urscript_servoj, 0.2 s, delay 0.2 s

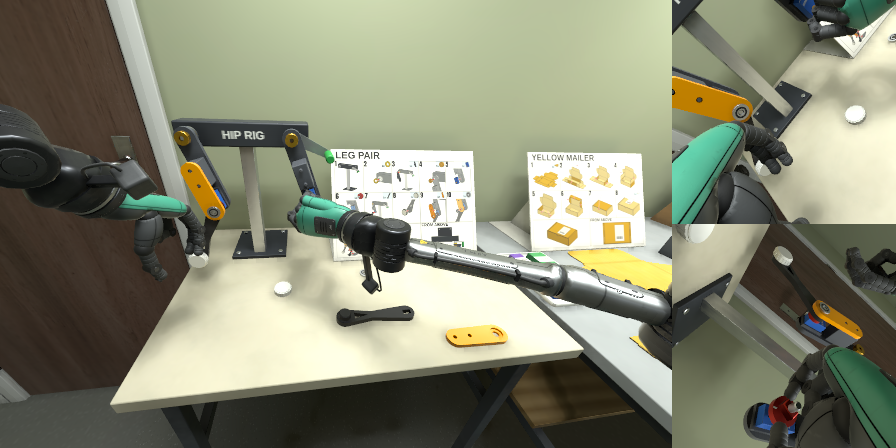R joints 98 48 -88 107 -3 -23 -4, 692 -52 184, 100 -2 -1, 2 100 -6, 13, tips 17 27 107, 17 65 108, 6 45 63, -10 42 56, -22 42 51. L joints 117 61 -87 111 82 -69 31, 562 176 156, -1 0 -100, -93 37 0, 52, tips 15 -13 124, 24 -80 125, 6 -80 125, -10 -40 66, -21 -39 60. Torso joints 144. Base. Camera 212 -15 406, 86 -16 -48, -16 -99 4
servoj([1.7055, 0.8305, -1.5342, 1.8623, -0.0523, -0.4089, -0.0713]) # right
rq_move(221) # right
set_thumb([0.017, 0.027, 0.107]) # right
set_index([0.017, 0.065, 0.108]) # right
set_middle([0.006, 0.045, 0.063]) # right
set_ring([-0.010, 0.042, 0.056]) # right
set_little([-0.022, 0.042, 0.051]) # right
servoj([2.0426, 1.0638, -1.5110, 1.9369, 1.4379, -1.1975, 0.5465]) # left
rq_move(117) # left
set_thumb([0.015, -0.013, 0.124]) # left
set_index([0.024, -0.080, 0.125]) # left
set_middle([0.006, -0.080, 0.125]) # left
set_ring([-0.010, -0.040, 0.066]) # left
set_little([-0.021, -0.039, 0.060]) # left
set_torso([0.144])
set_base([0.000, 0.000, 0.0000])

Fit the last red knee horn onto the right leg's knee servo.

servoj([1.7105, 0.8204, -1.5363, 1.8391, -0.0431, -0.3962, -0.0740]) # right
rq_move(255) # right
set_thumb([0.018, 0.037, 0.102]) # right
set_index([0.020, 0.053, 0.103]) # right
set_ring([-0.011, 0.042, 0.057]) # right
set_index([0.023, -0.079, 0.125]) # left
set_ring([-0.010, -0.040, 0.065]) # left
set_little([-0.021, -0.039, 0.059]) # left
set_base([0.000, 0.000, 0.0002])
